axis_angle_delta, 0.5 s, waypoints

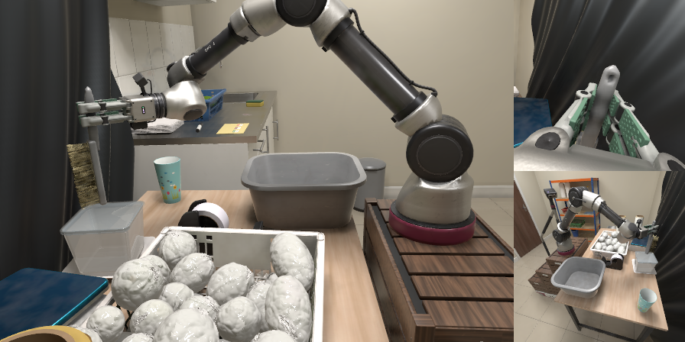R 1039 -72 387, 80 60 2, 60 -80 1, 21. Camera 552 747 527, 12 -94 -33, -99 -11 -5

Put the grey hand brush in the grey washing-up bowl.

position: -0.3 0.2 3.3; rotation: -0.58 0.81 0.05 8.0; gripper: 0.0
